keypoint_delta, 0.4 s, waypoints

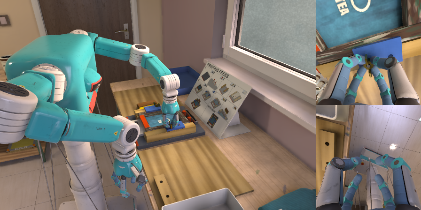R -107 581 536, 0 100 0, -97 0 23, 40, tips 0 -27 123, 27 0 123, 0 27 123, -27 0 123. L 37 619 943, 0 100 1, 69 -1 72, 14, tips 0 14 124, 14 0 123, 0 -14 123, -14 0 123. Base. Camera 703, -2 48 88, 100 3 0

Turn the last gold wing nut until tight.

R500500500504500499495500501t500500499i500500500m500500500r500500500 L500500500496499474504499525t500482489i478500485m500523485r523500485 B500500500
